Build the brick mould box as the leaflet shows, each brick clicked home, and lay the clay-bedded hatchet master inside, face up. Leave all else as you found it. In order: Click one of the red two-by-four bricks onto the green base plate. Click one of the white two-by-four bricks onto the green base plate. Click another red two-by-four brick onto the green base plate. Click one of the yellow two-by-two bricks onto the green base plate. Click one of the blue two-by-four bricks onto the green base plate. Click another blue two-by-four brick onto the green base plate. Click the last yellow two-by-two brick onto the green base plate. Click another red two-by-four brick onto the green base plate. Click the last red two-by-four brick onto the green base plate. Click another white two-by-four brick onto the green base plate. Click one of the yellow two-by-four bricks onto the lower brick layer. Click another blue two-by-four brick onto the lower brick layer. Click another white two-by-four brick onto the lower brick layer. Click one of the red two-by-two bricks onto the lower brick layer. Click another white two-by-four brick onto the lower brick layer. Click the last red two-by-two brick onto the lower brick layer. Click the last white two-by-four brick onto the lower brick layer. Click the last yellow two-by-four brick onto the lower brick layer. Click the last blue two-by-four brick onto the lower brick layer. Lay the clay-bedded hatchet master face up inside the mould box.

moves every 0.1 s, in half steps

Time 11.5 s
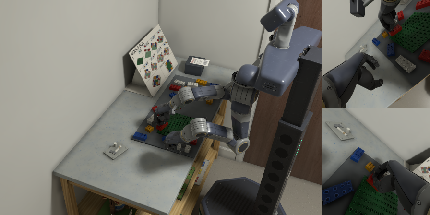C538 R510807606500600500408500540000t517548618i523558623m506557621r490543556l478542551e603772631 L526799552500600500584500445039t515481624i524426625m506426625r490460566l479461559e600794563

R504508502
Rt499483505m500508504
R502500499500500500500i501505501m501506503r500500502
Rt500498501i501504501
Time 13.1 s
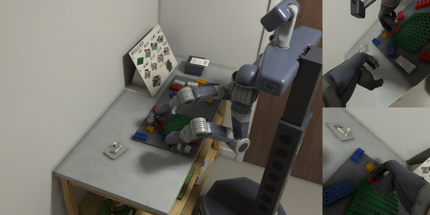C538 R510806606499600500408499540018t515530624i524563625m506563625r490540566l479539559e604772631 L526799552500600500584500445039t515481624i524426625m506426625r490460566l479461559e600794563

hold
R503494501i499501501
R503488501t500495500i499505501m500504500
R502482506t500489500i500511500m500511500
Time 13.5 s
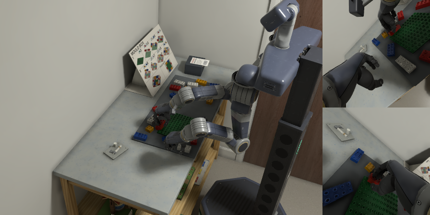C538 R510805606499600500408500540023t515528624i523566626m506566625r490540566l479539559e603772631 L526799552500600500584500445039t515481624i524426625m506426625r490460566l479461559e600794563

R501480512
R500484514i500505500
R501490516i500501500
R501494516
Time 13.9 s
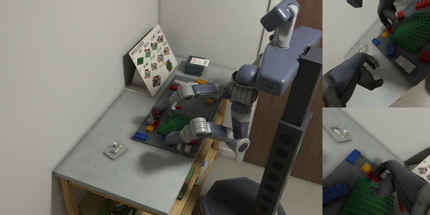C538 R509802609499600500408500540039t515520624i524574625m506574625r490540566l479539559e603772632 L526799552500600500584500445039t515481624i524426625m506426625r490460566l479461559e600794563

R502496513
R503498508
hold
hold
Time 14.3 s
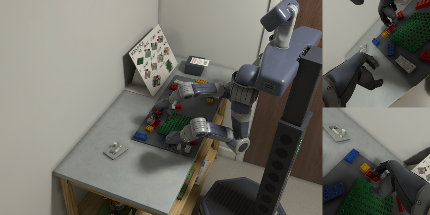C538 R509802610499600500408500540039t515520624i524573625m506574625r490540566l479539559e603772633 L526799552500600500584500445039t515481624i524426625m506426625r490460566l479461559e600794563

R489498498501498502500t500496500i500504500m500504500
R475498491502498506500i500505500
R457498485504496509500
R446502480506494513500
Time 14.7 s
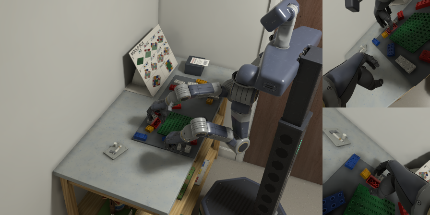C538 R501802608495600502407494537047t515516624i524578625m506578625r490540566l479539559e600768632 L526799552500600500584500445039t515481624i524426625m506426625r490460566l479461559e600794563

R449512481506492516500t500499500
R458526484504492514500
R477534491503494512500
R495532496502496511500
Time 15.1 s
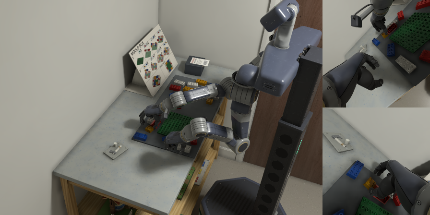C538 R493808606486599505407485532048t515515624i524578625m506578625r490540566l479539559e597764630 L526799552500600500584500445039t515481624i524426625m506426625r490460566l479461559e600794563

R504526499
R503514501
R498508501
R491500504
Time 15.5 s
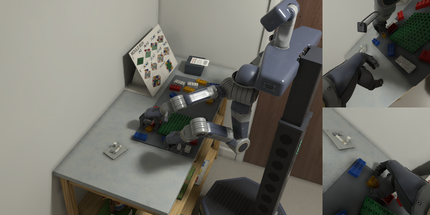C538 R493812606484599505407483532048t515515624i524578625m506578625r490540566l479539559e597764630 L526799552500600500584500445039t515481624i524426625m506426625r490460566l479461559e600794563

R486498507
R481496508
R479498509
R481498508
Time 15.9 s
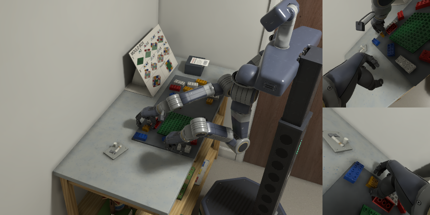C538 R488812607484599505407483532048t515515624i524578625m506578625r490540566l479539559e593759629 L526799552500600500584500445039t515481624i524426625m506426625r490460566l479461559e600794563

R490498507
hold
R506492501
R507486500
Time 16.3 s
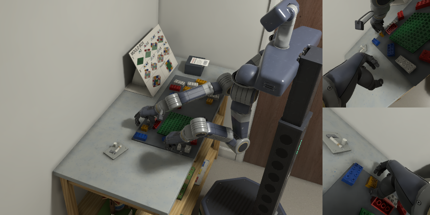C538 R487811608484599505407483532048t515515624i524578625m506578625r490540566l479539559e592757629 L526799552500600500584500445039t515481624i524426625m506426625r490460566l479461559e600794563

R506478498
R504470499t500496500i500504500m500504500
R504464499502496503500t500488500i500511500m500512500
R506466501506488506500t500489500
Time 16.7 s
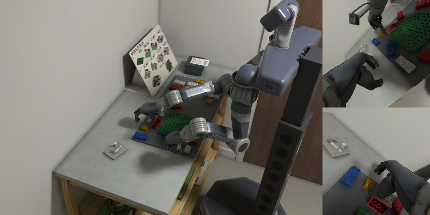C538 R487804607482598506406481529063t515508625i524586625m506586625r490540566l479539559e593759630 L526799552500600500584500445039t515481624i524426625m506426625r490460566l479461559e600794563

R507472503508480509500t500493500
R509480503511474512500i500502500
R514488503512470511500
R515492504515468512500
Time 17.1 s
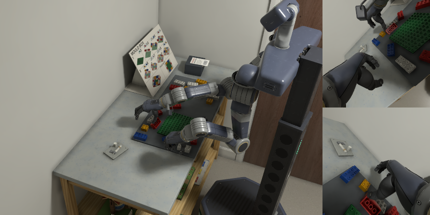C538 R489801608473596510404472507071t515504624i524590625m506590625r490540566l479539559e598767635 L526799552500600500584500445039t515481624i524426625m506426625r490460566l479461559e600794563

R519494507515470512500
R521498506514470510500
R521500506516470509500
R519500507517470511500
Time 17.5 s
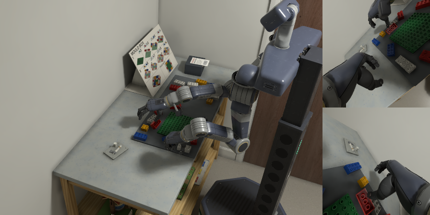C538 R492800609463592514408465481071t515504624i524590625m506590625r490540566l479539559e604775641 L526799552500600500584500445039t515481624i524426625m506426625r490460566l479461559e600794563

R519502507518470509500
R519502507519472507500
R519502507519472507500
R519502507519472507500
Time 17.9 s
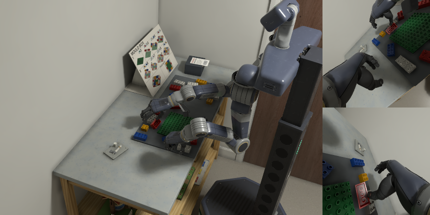C538 R496801611454587518417465456071t515504624i524590625m506590625r490540566l479539559e609779647 L526799552500600500584500445039t515481624i524426625m506426625r490460566l479461559e599794563

R519502507521472506500
R519500507522472504500
R519500507522474504500
R519502507524474503500
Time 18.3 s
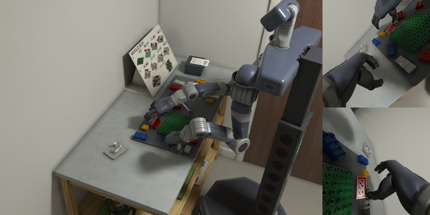C538 R499801612447582522430472435071t515504624i524590625m506590625r490540566l479539559e612781653 L526799552500600500584500445039t515481624i524426625m506426625r490460566l479461559e599794563

R519502507524474503500
R519502507524474503500
R519504507526476502500
R519504507527478501500
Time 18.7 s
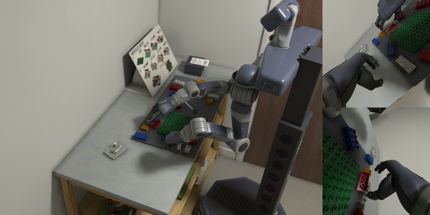C538 R502802614441576526445485418071t515504624i524590625m506590625r490540566l479539559e613781658 L526799552500600500584500445039t515481624i524426625m506426625r490460566l479461559e599794563

R515506504527478501500
R508510502524480501500
R506510501517486501500
R503504501510492501500
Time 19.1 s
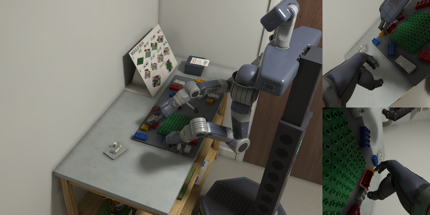C538 R504804615436571530456499410071t515504624i524590625m506590625r490540566l479539559e612780661 L526799552500600500584500445039t515481624i524426625m506426625r490460566l479461559e599794563

R503500501504496499500
hold
hold
hold
R503502498
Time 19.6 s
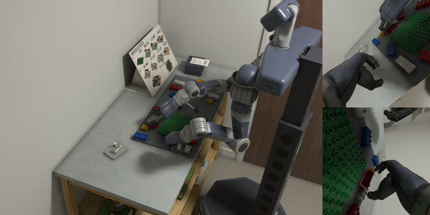C538 R504804615436571530457500410071t515504624i524590625m506590625r490540566l479539559e612779661 L526799552500600500584500445039t515481624i524426625m506426625r490460566l479461559e599794563

R504508495503500501500
R504514495
R503520498
R503524501
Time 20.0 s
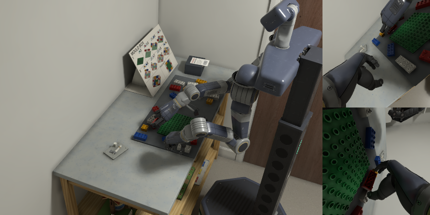C538 R504808614436570531457501410071t515504624i524590625m506590625r490540566l479539559e612780660 L526799552500600500584500445039t515481624i524426625m506426625r490460566l479461559e599794563

R503524501t500504500i500496500m500496500
R503516501t500505500i500495500m500495500
R503508501t500505500i500495500m500495500
R503504501t500504500i500495500m500495500
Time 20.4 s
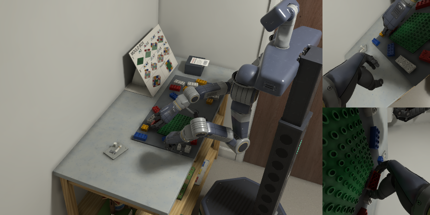C538 R504811614436570531457501410062t515508624i524585625m506585625r490540566l479539559e613780660 L526799552500600500584500445039t515481624i524426625m506426625r490460566l479461559e599794563

Rt500504500i500499500m500495500
Rt501505500i500498500m500498500
R501496502t501517499i499492500m500493499r500501498l500501498
R501480502t502529496i499486499m500487497r500500497l501500497
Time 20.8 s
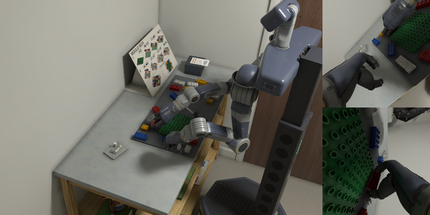C538 R504811614436571531457501410059t515510624i523584625m506584625r490540565l479539558e613780660 L526799552500600500584500445039t515481624i524426625m506426625r490460566l479461559e599794563

R502458503497500499500t502530495i499485499m500486497r500500497l501500497
R506446506487500499500t502531494i499483498m500484497r500500497l501500497
R508444509477500498500r500500497 L503494501
R511450517469500497500r500500497l500500498 L504478502
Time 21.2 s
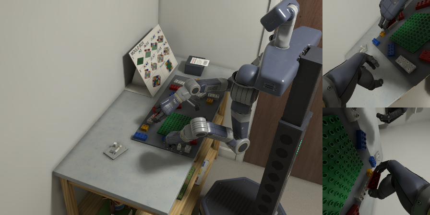C538 R505800615437575522457490410058t515511625i524583625m507583625r490540561l479539555e613780662 L526798552500600500584500446039t515481624i524426625m506426625r490460566l479461559e599794562

R517458525465500494500r500500497l500500498 L503462505502500499500
R522466529463500495500 L500448514507496488500
R523470531463502495500r500501498l500501498 L498444526514490478500e443492425
R524472532463502495500 L499452542518488473500
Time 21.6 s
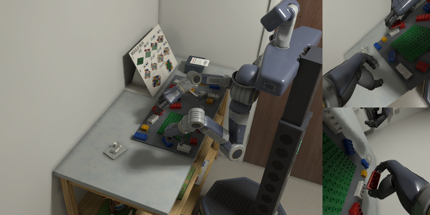C538 R509793620440580501455467417058t515511625i524583625m507583625r490540558l479540552e618782666 L526787557511599507586494449039t515481624i524426625m506426625r490460566l479461559e591793550

R525474534463500495500 L499462556518488473500e450484447
R526474536465500497500r499501499l500501499 L499470563518486473500e461484452
R527476537465502497500 L501478567520486472500e465484458
R529478536463502495500 L499482568520486472500e468482463
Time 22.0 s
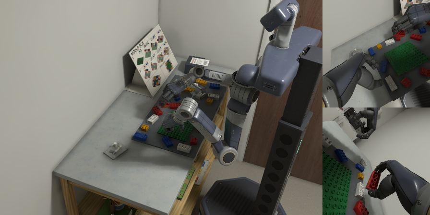C538 R515787627442579479454447429058t515511625i524583625m507583625r490541557l478541551e626785668 L526781571530593523588482456039t515481624i524426625m506426625r490460566l479461559e581789540

R526478536463500495500r500501499l500501500 L499482568520486472500e468480466
R526480536463500495500 L499482568520486472500e469480468
R528482534463500495500 L499482568521486474500e470480472
R528480534463500495500 L501482567521486474500e472480476
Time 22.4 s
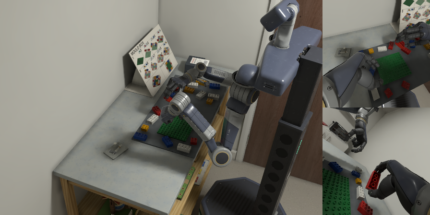C538 R521783634444571457452430447058t515511625i524583625m507583625r490542556l478542551e632788667 L526777587546580539587469461039t515481624i524426625m506426625r490460566l479461559e574785532

R526480536463500495500 L501482567520486472500e471482481
R528480534463500495500 L501482567520486472500e472488497
R528482534465502494500 L502482568520486472500e476496514
R528482534465502494500 L502482568518486473500
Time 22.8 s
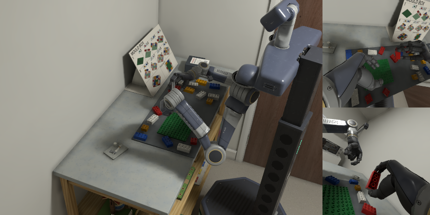C538 R526778641446559440448420469058t515511625i524583625m507583625r490542556l478542551e636790665 L526773603557562555582456465039t515481624i524426625m506426625r490460566l479461559e568782531

R528482534463500495500 L501484567518488473500
R528482534463500495500 L501484567521488474500
R526482536465500497500 L502484568521486474500
R527482533465500497500 L504484567518486473500
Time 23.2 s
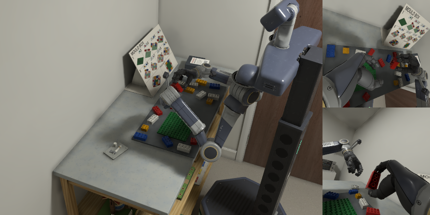C538 R532773649447541426446416492058t515511625i524583625m507583625r490542556l478542551e640791663 L526769619561540568575444465039t515481624i524426625m506426625r490460566l479461559e565783537

R528482532463500495500 L505486569518486473500
R528482532463500495500 L508488567520486472500
R528482532463500495500 L513488566520488472500
R527482533463502495500 L518490567518488473500
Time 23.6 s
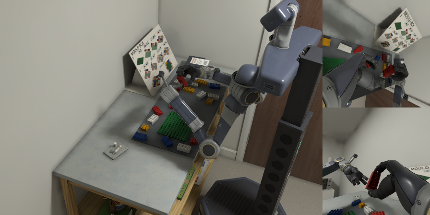C538 R538769656448520417443419516058t515511625i524583625m507583625r490542556l478542551e644792660 L528765634561516578565434463039t515481624i524426625m506426625r490460566l479461559e565785544

R527484530465502497500 L525494567517488475500
R526484528466500496500 L531496566514490481500
R524484525469500497500 L535496563510492486500
R518488519477500498500 L530498549
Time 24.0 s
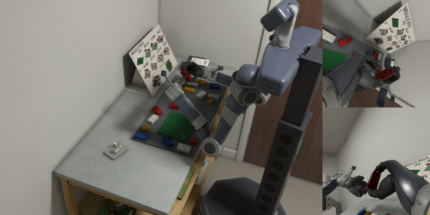C538 R543765662447501415442427536058t515511625i524583625m507583625r490542556l478542551e648793656 L534764649557500583558429460039t515481624i524426625m506426625r490460566l479461559e569788550

R512492511484500498500 L523498531502498499500
R506496506 L512498514
R503498501
hold
L502500499
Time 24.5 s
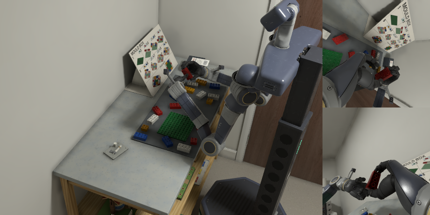C538 R544764663447497415441429539058t515511625i524583625m507583625r490542556l478542551e649793655 L536764652556500583559429461039t515481624i524426625m506426625r490460566l479461559e569789551

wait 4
R501500497
L501500497
hold
hold
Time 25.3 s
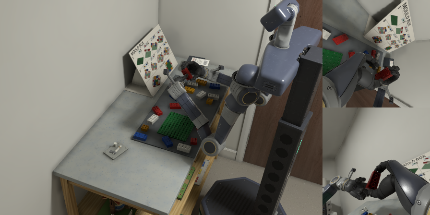C538 R544764663447497415441429539058t515511625i524583625m507583625r490542556l478542551e648793655 L536764652556500583559429461039t515481624i524426625m506426625r490460566l479461559e570789551

hold
L506498508505504497500
L507498517508508494500
L509498521505506497500
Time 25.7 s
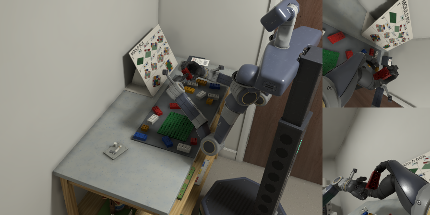C538 R544764663447497415441429539058t515511625i524583625m507583625r490542556l478542551e648793655 L537764654559496581555429456039t515481624i524426625m506426625r490460566l479461559e569788552

L514498522
L517498518
L517496515t500496500i500504500m501504500
L512498511t500495500i500505500m501505500
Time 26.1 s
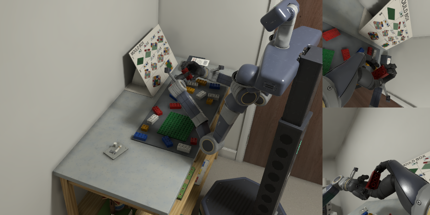C538 R544764663447497415441429539058t515511625i524583625m507583625r490542556l478542551e648793655 L540763658559496581555429456035t515479624i524429625m506428625r490460566l479461559e568788553

L507500507t500495500i500505500m500505500
Lt500495500i500505500m500505500
Lt500501500i500505500m500505500
Li500501500m500502500
Lt501488497i499505498m500504498r500499499l500500499
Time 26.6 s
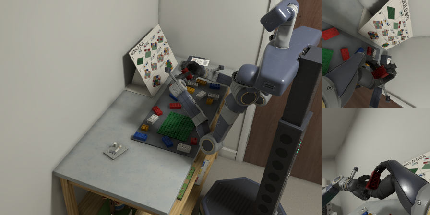C538 R544764663447497415441429539058t515511625i524583625m507583625r490542556l478542551e648793655 L540764659559496581555429456030t515478625i524433626m507433626r490460566l479461559e568788554

Lt502475493i498509497m499508496r500500497l500500498
Lt503468489i498514496m499513495l501500497
L502498499i498514496m499513495r500500497
Lt503471490i498515496r500500497l501499497
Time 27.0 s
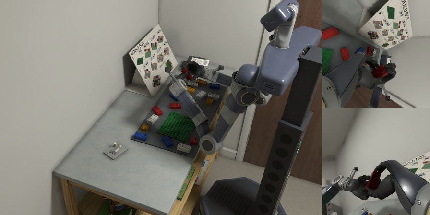C538 R544764663447497415441429539058t515511625i524583625m507583625r490542556l478542551e648793655 L540763659559496581555429456026t515474624i523433625m506433625r490460563l479461556e568788554

Rt502524497i499487499m499488498r500501499 Lm500514494r500500497
Rt501508500i500496500m500496500r500501500 Li499515495r500500497l500500498
Rt500499500i500501500m500501500r500499500 Lr500500497l500500498
Rt500498500i500502500m500502500r500499500
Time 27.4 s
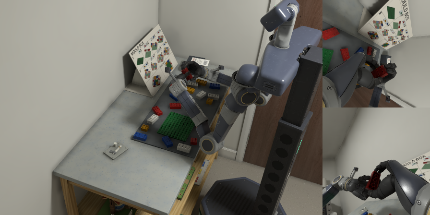C538 R544764663447497415441429539061t515509625i524585625m507585626r490542556l478542551e648793655 L540763659559496581555429456026t515474624i524434625m507433625r490460559l479460553e568788554

Rt500497500i500503500m500503500
Rt500497500i500504500m500504500 Lr500499498l500499499
Rt500493500i500507500m500507500r500500503l501498502
Rt500495500i500504500m500504500r500499504l500499502
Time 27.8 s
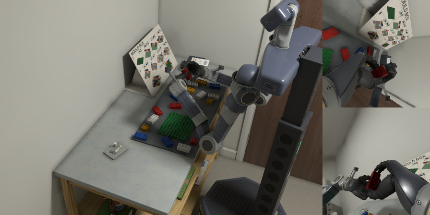C538 R544764663447497415441429539073t515503625i524591626m507591626r490542558l478541552e648793655 L540763659559496581555429456026t515474624i524434625m507433625r491459557l479459552e568788554

Rr500499507l500498505 Lr499499499l500499499
Rl500500504
Rr500500504l500500502
Rr500500502l500500502 Lr500498499
Rt501501500r500500502
hold
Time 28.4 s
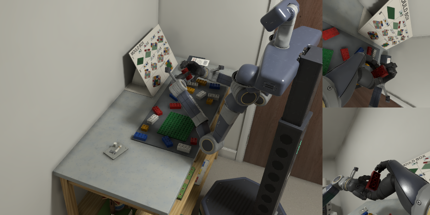C538 R544764663447497415441429539074t515502625i524591626m507592626r490541566l478540558e648793655 L540763659559496581555429456026t515474624i524434625m507433625r490457556l478458551e568788554

R504498499l501500501
R507498503l501500501 L501500497
R509498511 L498500494
R515498519l500499501 L494498487
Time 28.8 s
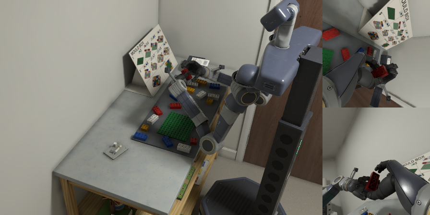C538 R545764664447497415441429539074t515503625i524591626m507592626r490541566l479540559e649793655 L540763658559496581555429456026t515474624i524434625m507433625r490457556l478458551e568788553

R521498524 L491498482
R525498531 L488500479
R524498532t500503500i500497500m500496500 L485502477
R514500522499504496500t500510500i500489500m500488500 L486504478496502505500t504471490e489494488
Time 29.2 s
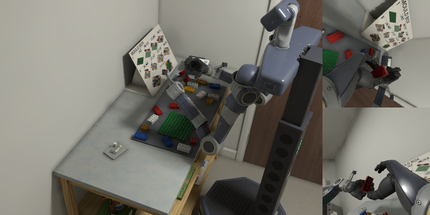C538 R550764671447497416441430540070t515504625i524589626m507589626r490541566l478539559e649793656 L536764653559496581555429456026t515474624i524434625m507433625r490457556l478458551e569788552

R503506512499510488500t500511500i500489500m500488500 L489510481491506511500
R498512508499516481500t500510500i500489500m500488500 L488516474486508519500
R495514511499520477500t500509500i500495500m500494500 L485520467482508524500
R494516513499522474500t500502500i500495500m500496500 L483522463480508528500
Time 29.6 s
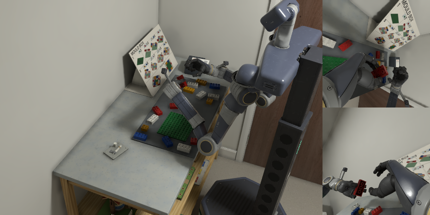C538 R548767674436506423436440548044t515517625i524577626m507576626r490541566l478539559e652794652 L533769647563515576564434461026t515474624i524434625m507433625r490457556l478458551e565786549

R493516514500524471500t500503500 L481522464478510529500
R492516513500524471500t500501499m500498499 L480524463477510527500
R492518513498524472500t500507499i499496499m500496499r500500498l501501499 L480524463477508527500
R493518512498524472500t500502500i500499500m499500500r500499500l501500500 L483524463478508529500
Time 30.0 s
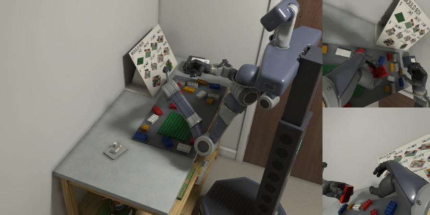C538 R546772678426520436435455561036t515521624i523573625m507572625r490541565l479539559e656794647 L528775639562541567575442467026t515474624i524434625m507433625r490457556l478458551e560783546

R493516512500524471500m500501500 L484524465478510529500e484486479
R492516513500524471500r500500501l500500501 L483524463478510529500e483484478
R491516516500526471500 L483524463478510529500
R492516513500526471500 L484524465477510527500
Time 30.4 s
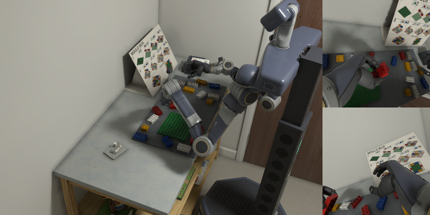C538 R543776681422537450439469573038t515520625i524574626m507574625r490540566l479539560e658794645 L524782630555564554584455469026t515474624i524434625m507433625r490457556l478458551e558781542

R492516513498524472500 L485526467477510527500
R490518514497524471500 L484526465478510529500
R490516514498522472500 L485522467480508528500
R495508511501514483500 L492512481487504516500t505470490m498513495
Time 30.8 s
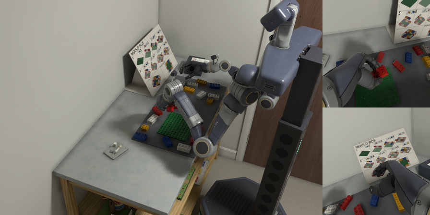C538 R541780684424552462447482583038t515520625i524574626m507574625r490540566l479539560e656794648 L519788622543581540589467470026t515474624i524434625m507433625r490457556l478458551e558780539

R501504504501506494500 L499504496
L502500499
hold
R503500501501502497500 L501500497499502503500
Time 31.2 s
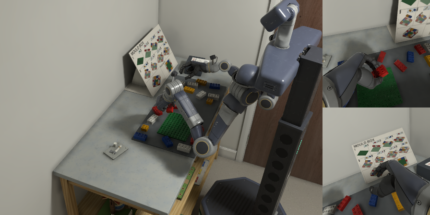C538 R541781685424553464448482584038t515520625i524574626m507574625r490540566l479539560e656794648 L519788622543582539590468469026t517474624i524433625m506434625r490457556l478458551e558780538

R496508505499510488500 L496510486492504513500
R491514511499518477500 L488522472482506524500t502471489m500513495
R490516514498522472500 L485526467477510527500e509498482
R490516514498524472500 L484526465477510527500e512498478
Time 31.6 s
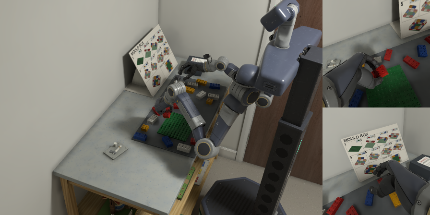C538 R539784688429566473458491590038t515520625i524574626m507574625r490540566l479539560e651794653 L515794616529592525592479468026t516474624i524433625m506433625r490457556l478458551e560780536

R488518515500526471500 L487528466478510529500e518502481
R488518515500526471500 L488530467478510529500e525506483
R488516515499524469500 L489532469480508528500e529508486
R488516515499524469500 L490534473479508526500
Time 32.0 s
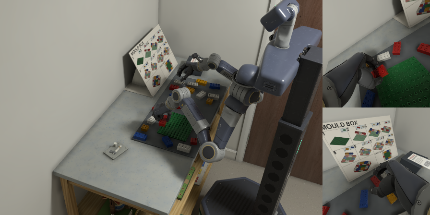C538 R536789692442580485475500597038t515520625i524574626m507574625r490540566l479539560e640792660 L511801608510599508593494463025t516474624i524433625m506433625r490457556l478458551e565781532

R487518516500524471500 L493532483483508521500
R486518514498524472500 L499526491488506515500
R487518513498524472500 L501520494494502509500
R488518515500524471500 L503514498
